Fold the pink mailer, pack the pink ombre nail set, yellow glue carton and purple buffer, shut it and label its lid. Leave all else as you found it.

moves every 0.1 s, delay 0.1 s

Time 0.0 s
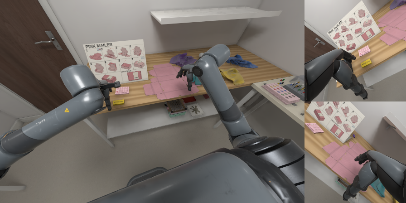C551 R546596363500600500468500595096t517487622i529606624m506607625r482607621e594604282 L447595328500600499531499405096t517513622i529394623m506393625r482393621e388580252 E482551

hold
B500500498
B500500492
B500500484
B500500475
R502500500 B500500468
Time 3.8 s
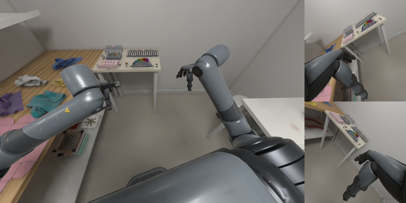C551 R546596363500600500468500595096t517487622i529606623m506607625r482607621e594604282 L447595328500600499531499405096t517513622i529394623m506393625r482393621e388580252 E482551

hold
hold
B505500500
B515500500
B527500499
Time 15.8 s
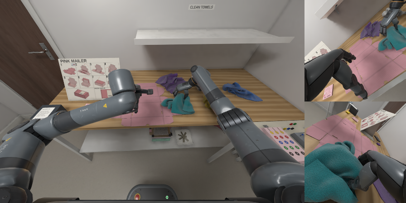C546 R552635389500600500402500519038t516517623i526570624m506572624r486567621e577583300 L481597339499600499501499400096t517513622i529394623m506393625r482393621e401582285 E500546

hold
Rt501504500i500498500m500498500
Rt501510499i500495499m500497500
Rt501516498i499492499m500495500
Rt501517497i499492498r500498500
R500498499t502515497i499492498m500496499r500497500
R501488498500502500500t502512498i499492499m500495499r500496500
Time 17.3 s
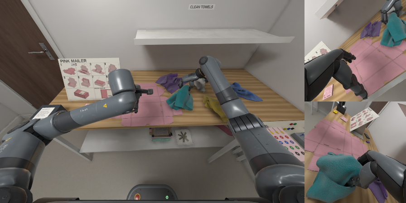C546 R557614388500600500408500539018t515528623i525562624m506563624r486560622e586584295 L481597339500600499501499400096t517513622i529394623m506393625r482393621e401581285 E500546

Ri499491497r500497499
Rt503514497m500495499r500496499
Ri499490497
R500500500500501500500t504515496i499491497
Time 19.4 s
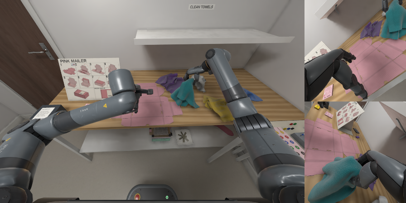C546 R563602390500600500419500559017t514528623i525560625m506561624r486558622e589582295 L481597339499600499501499400096t517513622i529394623m506393625r482393621e401582285 E500546

R514484513500518500500
R514491515500518500500
R513495516500518500500m500495498
R513496516500518500500
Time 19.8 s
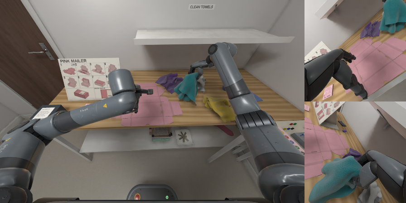C546 R569595396500600500438500578016t513528623i525560624m506561624r486558622e590579296 L481597339499600499501499400096t517513622i529394623m506393625r482393621e401582285 E500546

R514496516501518499500
R514495516501518499500
R513496515500518500500
R513495516500518500500
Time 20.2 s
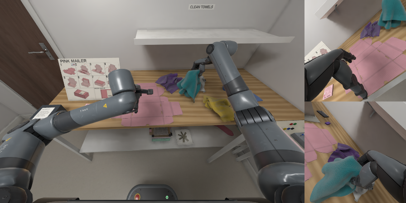C546 R575594403500600500461500592016t513528623i525560624m506561624r486558622e589576298 L481597339499600499501499400096t517513622i529394623m506393625r482393621e401582285 E500546

R513496516500518499500
R512496514501516499500
R510497511501513500500
R506498506500508500500
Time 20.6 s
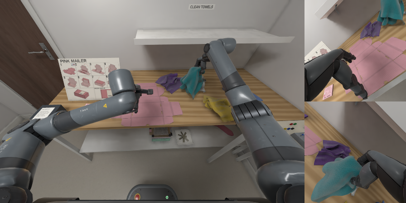C546 R580592409500600500484500599016t513528623i525559624m506561624r486558622e585572301 L481597339499600499501499400096t517513622i529394623m506393625r482393621e401581285 E500546

hold
hold
hold
hold
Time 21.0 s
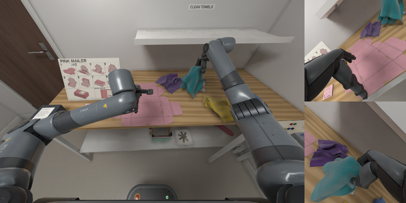C546 R581592410500600500489500599016t513528623i525559624m506561624r486558622e584571302 L481597339499600499501499400096t517513622i529394623m506393625r482393621e401582285 E500546

hold
hold
hold
hold
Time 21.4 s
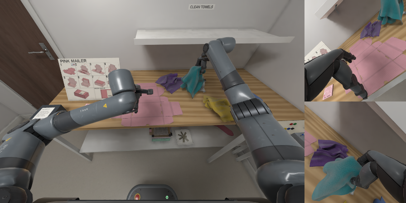C546 R581592410500600500489500599016t513528623i525559624m506561624r486558622e584571302 L481597339499600499501499400096t517513622i529394623m506393625r482393621e401582285 E500546

hold
hold
hold
hold
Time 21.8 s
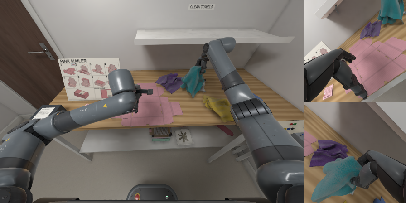C546 R581592410500600500489500599016t513528623i525559624m506561624r486558622e584571302 L481597339499600499501499400096t517513622i529394623m506393625r482393621e401582285 E500546

hold
hold
hold
hold
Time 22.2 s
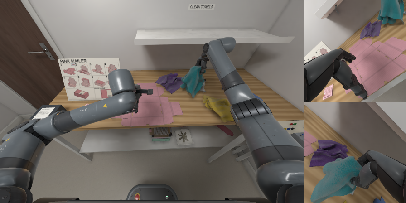C546 R581592410500600500489500599016t513528623i525559624m506561624r486558622e584571302 L481597339499600499501499400096t517513622i529394623m506393625r482393621e401582285 E500546

hold
hold
hold
R502513503
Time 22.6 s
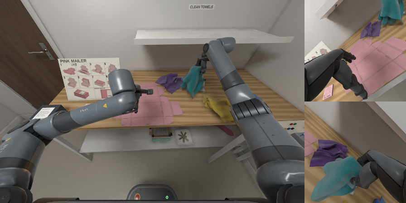C546 R581592410500600500489500599016t513528623i525559624m506561624r486558622e584571302 L481597339499600499501499400096t517513622i529394623m506393625r482393621e401582285 E500546

R504526505
R505533505
R505531504
R504530502
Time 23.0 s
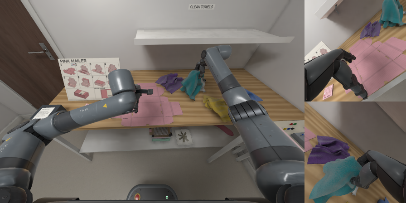C546 R583603412500600499489501599016t513528623i525559624m506561624r486558622e583573302 L481597339499600499501499400096t517513622i529394623m506393625r482393621e401582285 E500546

R503530500
R503529499
R503529499
R503529499
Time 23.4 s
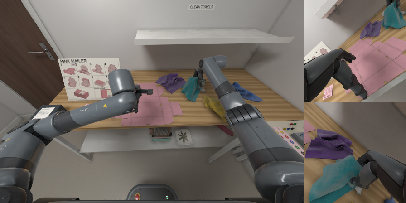C546 R584615412500600500489500599016t513528623i525559624m506561624r486558622e582577301 L481597339499600499501499400096t517513622i529394623m506393625r482393621e401582285 E500546

R503529499
R503528499
R503526499500501500500
R502516499
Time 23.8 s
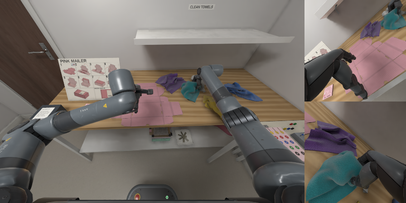C546 R585628412500600500489500599016t513528623i525559624m506561624r486558622e581580300 L481597339499600499501499400096t517513622i529394623m506393625r482393621e401582285 E500546

R501505500
hold
hold
R499500500500500500500
hold
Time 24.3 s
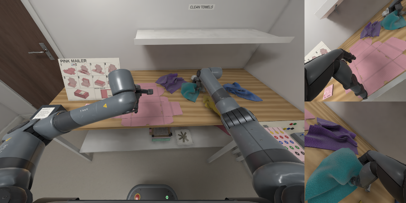C546 R586630412500600500489500599016t513528623i525559624m506561624r486558622e580581300 L481597339499600499501499400096t517513622i529394623m506393625r482393621e401582285 E500546

Rt505513497i500495498m500497499r500499499
Rt504500500i501507501m500508501r499511500
Rt504485501i502521501m500517501r498520500
Rt503480501i502524500m500521500r498523499
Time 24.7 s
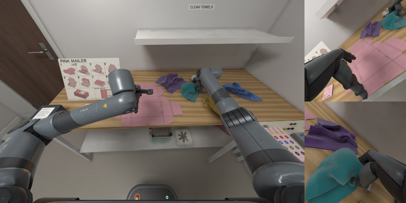C546 R586630412500600500489500599022t514527623i525564625m506566625r486565622e580581300 L481597339499600499501499400096t517513622i529394623m506393625r482393621e401582285 E500546

Rt502480500i502521499m500519499
Rt501489499i501510499m500510499r499510499
Rt500497500i500502500
Rr500502500
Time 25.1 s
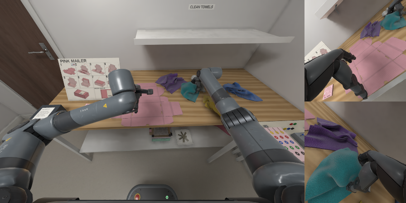C546 R586631412500600500489500599064t517506623i527587625m506586624r484585621e580581300 L481597339499600499501499400096t517513622i529394623m506393625r482393621e401582285 E500546

hold
Rt500501500
R500495499
R500486498t500502500i500499500m500499500r500496500
R499479497t500507500i500497500m500498500r501494500
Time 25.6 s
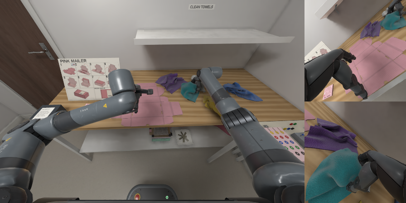C546 R586629412500600500489500599062t517507624i527586625m506586624r484586621e580581299 L481597339499600499501499400096t517513622i529394623m506393625r482393621e401582285 E500546

R499477496t500509500i500495500m500497500
R499477496t500506500m500497500r500496500
R499478496i500497500m500496500r500496500
R499478496t500501500i500498500m500496500r500495500
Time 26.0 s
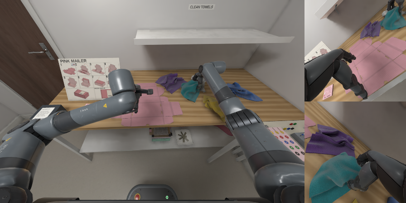C546 R585619410500600500489500599051t517515624i527581625m506583624r484580621e583581298 L481597339499600499501499400096t517513622i529394623m506393625r482393621e401582285 E500546

R498478496
R498477497i500498500m500498500r500497500
R499478497t500496500i500502500m500502500r499506500
R499483497t500492500i501506500m500506500r499511500e506495499
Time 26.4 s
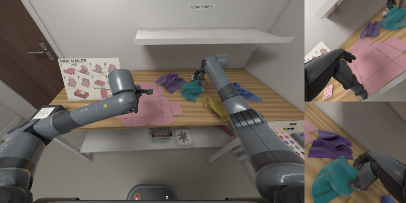C546 R585610409500600500489500599048t517515624i527580625m506580624r485575621e585580298 L481597339499600499501499400096t517513622i529394623m506393625r482393621e401582285 E500546

Rr499510500
hold
hold
hold
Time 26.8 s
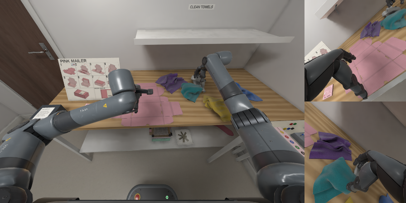C546 R584607408500600500489500599061t517508624i527586625m506586624r484586621e587579298 L481597339499600499501499400096t517513622i529394623m506393625r482393621e401582285 E500546

hold
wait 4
R488504489497500500500t500494500i501506500m500506500r499506500 L487508508498499500500
R475509477494501499500t500489500i501511500m500512500r499511500 L473517517496499500500
R466513471493501499500t500484499i501515500m500516500r499515500 L464523522494498499500
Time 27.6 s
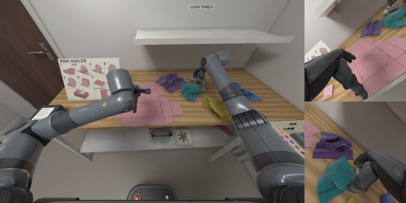C546 R581608405500600497489503599068t517505624i527589625m506589625r484589621e587580297 L477599341499600497502497400096t517513622i529394623m506393625r482393621e399582284 E500546

R463514469493501499500t500485498i501512499m500516500r499514500 L461525524494498499500
R461515467493501500500i501509498m500510500r499510500 L459526525494498500500
R462515467494501500500 L461526526494498500500
R462516468494500500500 L462525525494498500500
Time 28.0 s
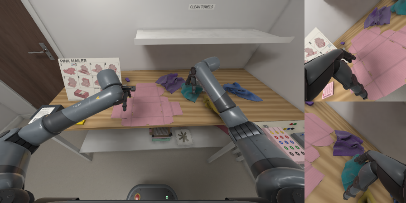C546 R566614391501599488491512599096t517488622i529602625m506606625r482606621e588590291 L460610351500599488504488401096t517513622i529394623m506393625r482393621e393582277 E500546

R461517469494500500500 L461526525494498500500
R460518471493501500500 L460526525495498500500e496495498
R462520475493501499500 L464526523495498499500e499497500
R473525483495500499500 L475529515497499500500
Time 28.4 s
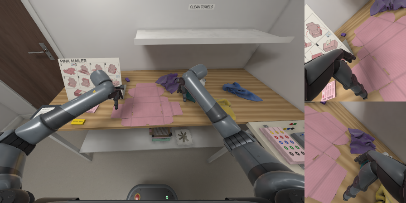C546 R549621378501598479493521598096t517487622i529604624m506607625r482607621e585598286 L444621362501598479507479403096t517513622i529394623m506393625r482393621e391581275 E500546

R486530490497500500500 L487533507498500500500
R495528495 L496529502
R499522498 L500521500
R500512499 L501512498
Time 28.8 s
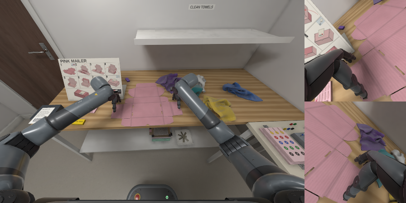C546 R543633373502597476493525597096t517487622i529604624m506607625r482607621e582603283 L438634365502597475507475403096t517513622i529394623m506393625r482393621e393584274 E500546

R500504499 L500504499
hold
hold
R500503497 L501503496
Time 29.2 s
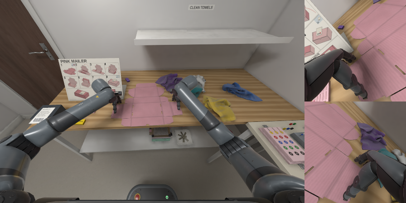C546 R543635374502597477493523597096t517487622i529604624m506607624r482607621e581604282 L438635365502597477507477403096t517513622i529394623m506393624r482393621e393585274 E500546

R501503494 L501503492
R501503491 L501503491
R501503491 L501503490
R501503491m500496501 L501503490m500504502
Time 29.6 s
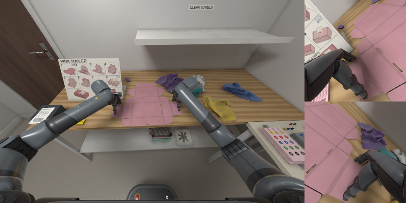C546 R543635371502597477493523597096t517487622i529604624m506610624r482607621e582605280 L439635362502597477507477403096t517513622i529394623m506390624r482393621e392585272 E500546

R501503491m500495501 L501503490
R502502491 L500503490m500505502
R502500491i500503499m500495502 L500501490m500507502
R501490492 L501491491498499500500
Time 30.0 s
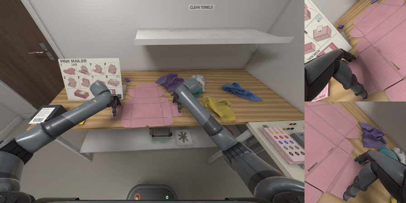C546 R543635367502597477493523597096t517487622i529605624m506608624r482607621e584607278 L439635359502597478507477403096t517513622i529394623m506389624r482393621e390585270 E500546

R501478493m500497501 L501478493m500506501
R501470493m500501500e506493505 L500470492m500501500
R501472491i500499500m500502499 L501472490m500498499
R500482493 L501482493m500497499
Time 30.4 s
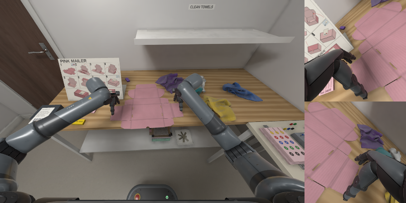C546 R544625364502597476493524597096t517487622i529607623m506605625r482607621e585605278 L439626355502597476508476403096t517513622i529394623m506396626r482393621e388582268 E500546

hold
R500500500m500501500
hold
hold
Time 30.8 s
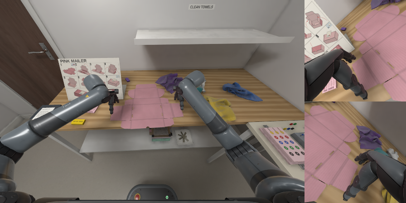C546 R544623363502597476493524597096t517487622i529606623m506607625r482607621e586605278 L439623354502597476508476403096t517513622i529394623m506393625r482393621e387581268 E500546

Lt517491502i501494497m500497499
Lt548462498i502483491m500488497r499493497
Lt559432480i503470480m500474492r498479491
Lt539412460i504469477m500463482r497474486
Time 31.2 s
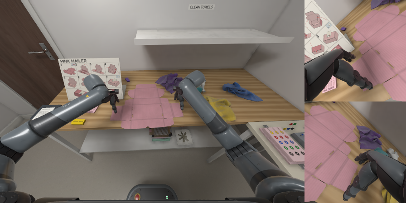C546 R544623363502597476493524597096t517487622i529606623m506607625r482607621e586605278 L439623354502597476508476403091t550493623i530386620m506385623r482389620e387581268 E500546

Lt497417455r497474482
Lt479447469i501491491m500482487r498484486
Lt485481489i500497496m500494494r499494495
Lt495498501i498520514m500507505r500501501
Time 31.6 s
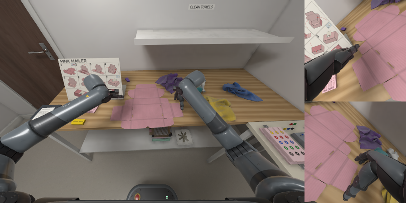C546 R544623363502597476493524597096t517487622i529606623m506607625r482607621e586605278 L439623354502597476508476403030t566401576i533360600m506350605r479359601e387581268 E500546

Lt499511512i493568516m500548522r502523515
Lt491521520i492594485m500595502r507575514
Lt478529522i494573452m500595460r508598476
Lt476523515m500560444r506574444
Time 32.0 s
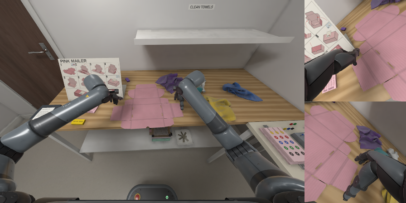C546 R544623363502597476493524597096t517487622i529606623m506607625r482607621e586605278 L439623354502597476508476403000t559414591i525444604m506425621r484411620e387581268 E500546

Lt482516507m500517461r502529446
Lt493506502m500502487
Lt498503500m500500493r500499492
Lt498501500i500500496r500502506
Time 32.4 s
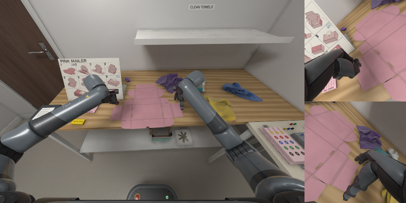C546 R544623363502597476493524597096t517487622i529606623m506607625r482607621e586605278 L439623354502597476508476403000t540434601i525458569m506460570r487463561e387581268 E500546

Li500500496r500499509
Lr500499509
Lr500498510
Lr500497510
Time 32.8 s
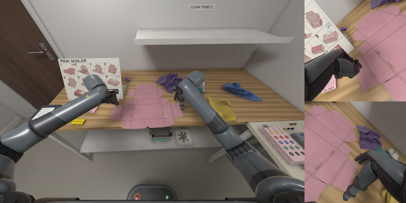C546 R544623363502597476493524597096t517487622i529606623m506607625r482607621e586605278 L439623354502597476508476403000t539436602i525458566m506460565r487462570e387581268 E500546

Lr500496510
Lr500495510
Lr500494510
Lr500494510
